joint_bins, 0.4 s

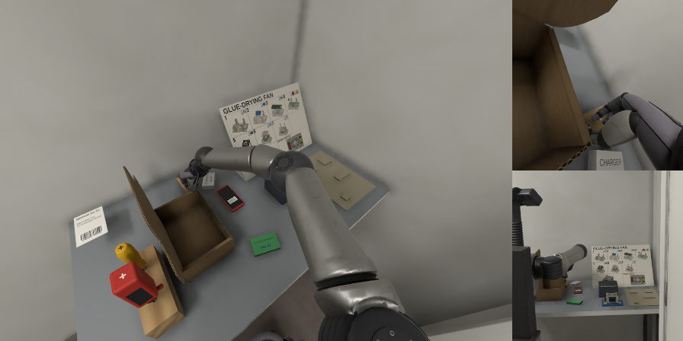R joints 98 20 55 59 -58 -31 -11, 657 -42 37, 0 0 -100, 79 61 0, 9, tips 13 24 105, 13 55 106, 5 36 62, -8 34 55. Torso joints 717. Base. Head -27 44. Camera 124 -39 594, 64 -33 -70, -46 -89 0

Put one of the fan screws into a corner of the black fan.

128 128 128 128 128 128 128 3 128 133 128 129 123 128 128 128 128 128 128 128 128 128 128 128 128 128
